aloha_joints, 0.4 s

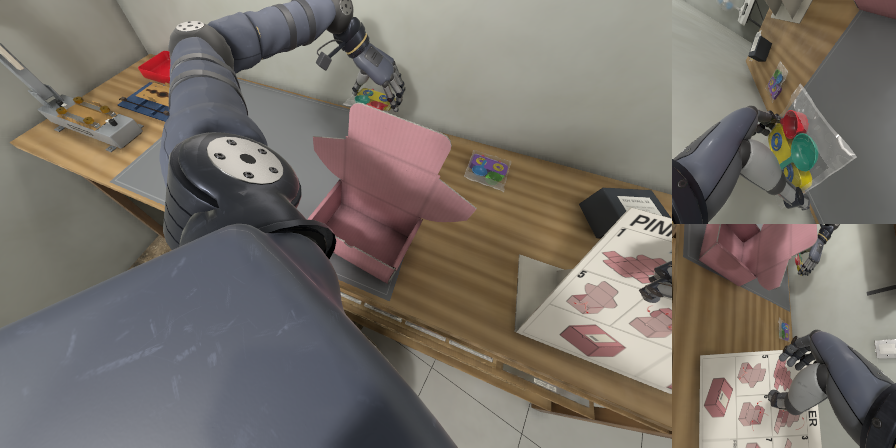R joints 62 45 -42 128 74 -81 -22, 464 -106 262, 46 -5 -89, 10 100 0, 46, tips 14 17 124, 21 77 125, 4 77 125, -12 78 122, -27 80 109. L joints 58 84 -59 74 120 -63 -86, 511 559 147, 26 16 -95, -49 87 1, 96, tips 15 18 120, 21 -109 123, 4 -102 126, -13 -100 122, -28 -104 102. Torso joints 634. Base. Head 59 60. Camera 84 58 569, 26 44 -86, 86 -51 0
[1.004, 1.458, -1.037, 1.291, 2.096, -1.097, -1.501, 1.00, 0.015, 0.018, 0.120, 0.021, -0.109, 0.123, 0.004, -0.102, 0.126, -0.013, -0.100, 0.122, -0.028, -0.104, 0.102, 1.078, 0.781, -0.731, 2.241, 1.300, -1.412, -0.386, 0.48, 0.014, 0.017, 0.124, 0.021, 0.077, 0.125, 0.004, 0.077, 0.125, -0.012, 0.078, 0.122, -0.027, 0.080, 0.109, 0.634, 0.000, 0.000, 0.000, 1.036, 1.040]

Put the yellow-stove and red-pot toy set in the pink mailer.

[1.141, 1.407, -0.947, 1.478, 1.988, -1.309, -1.222, 0.97, 0.013, 0.004, 0.124, 0.021, -0.097, 0.127, 0.004, -0.095, 0.126, -0.012, -0.096, 0.122, -0.028, -0.104, 0.103, 1.078, 0.782, -0.731, 2.241, 1.300, -1.411, -0.387, 0.47, 0.015, 0.016, 0.124, 0.021, 0.077, 0.125, 0.004, 0.077, 0.125, -0.012, 0.078, 0.121, -0.027, 0.080, 0.110, 0.634, 0.000, 0.000, 0.000, 1.036, 1.040]
